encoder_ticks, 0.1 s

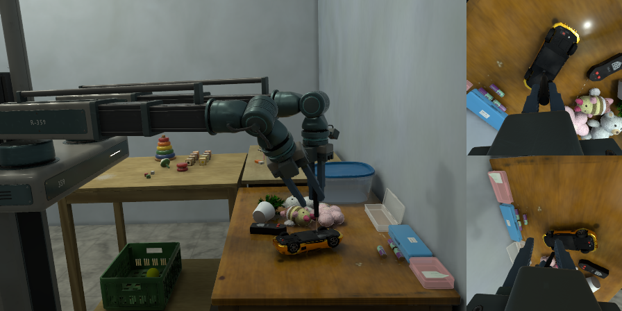R joints 14 104 115 27 -69 75, 757 -243 937, 44 33 -83, -90 15 -42, 34. L joints -21 190 192 0 -90 -106, 783 -108 897, 0 0 -100, -81 59 0, 14. Torso joints 647. Camera 673 -1139 1227, -9 97 -20, 99 8 -6
2208,104,115,2354,1259,2906,34,1811,190,192,2047,1026,848,14,647

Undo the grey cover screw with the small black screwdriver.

2208,104,115,2354,1259,2906,34,1811,190,192,2048,1026,848,0,647
